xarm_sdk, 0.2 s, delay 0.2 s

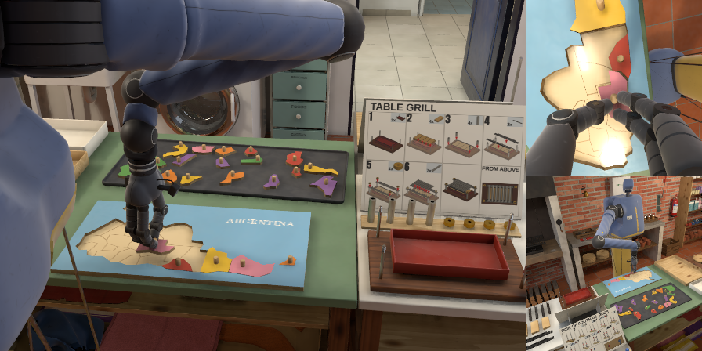R 439 -209 872, -3 1 -100, -94 34 3, 2, tips 0 -13 177, 15 13 179, -15 9 177. Base. Camera -636 -547 1670, 86 5 -50, 5 -100 -2
arm.set_servo_cartesian([439.1, -209.2, 872.3, 178.0, 0.1, -109.9])
arm.set_gripper_position(10)
arm.move_thumb(0.0, -13.4, 176.8)
arm.move_index(15.2, 13.3, 178.7)
arm.move_middle(-15.2, 8.7, 177.3)
base.move(0.0, 0.0, 0.0)

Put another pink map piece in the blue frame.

arm.set_servo_cartesian([430.2, -204.5, 869.7, 177.4, 0.2, -108.4])
arm.set_gripper_position(0)
arm.move_thumb(0.0, -10.0, 175.6)
arm.move_index(15.2, 8.4, 177.3)
arm.move_middle(-15.2, 8.4, 177.2)
base.move(0.0, 0.1, 0.0)
